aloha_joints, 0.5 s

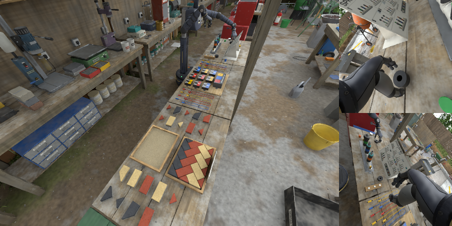R joints 14 80 33 97 109 -107 -29, 372 -480 423, 0 1 -100, 71 71 0, 27, tips 15 26 124, 23 68 126, 7 68 125, -10 40 66, -21 39 59. L joints 71 44 -92 61 119 -46 -62, 629 270 46, 0 0 -100, -49 87 0, 68, tips 15 -5 124, 24 -88 126, 6 -88 126, -10 -41 65, -21 -39 59. Torso joints 732. Base. Camera 864 -2421 959, -34 60 -72, 89 45 -5
[1.233, 0.766, -1.601, 1.062, 2.079, -0.807, -1.076, 0.71, 0.015, -0.005, 0.124, 0.024, -0.088, 0.126, 0.006, -0.088, 0.126, -0.010, -0.041, 0.065, -0.021, -0.039, 0.059, 0.251, 1.391, 0.573, 1.686, 1.895, -1.874, -0.500, 0.28, 0.015, 0.026, 0.124, 0.023, 0.068, 0.126, 0.007, 0.068, 0.125, -0.010, 0.040, 0.066, -0.021, 0.039, 0.059, 0.732, 0.000, 0.000, 0.000]

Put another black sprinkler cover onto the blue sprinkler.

[1.181, 0.736, -1.578, 1.006, 2.085, -0.792, -1.125, 0.60, 0.015, -0.010, 0.124, 0.024, -0.084, 0.126, 0.006, -0.083, 0.126, -0.010, -0.041, 0.066, -0.021, -0.039, 0.060, 0.251, 1.391, 0.574, 1.686, 1.895, -1.874, -0.500, 0.29, 0.015, 0.026, 0.124, 0.023, 0.068, 0.126, 0.007, 0.068, 0.125, -0.010, 0.040, 0.065, -0.021, 0.039, 0.059, 0.732, 0.000, 0.000, 0.000]
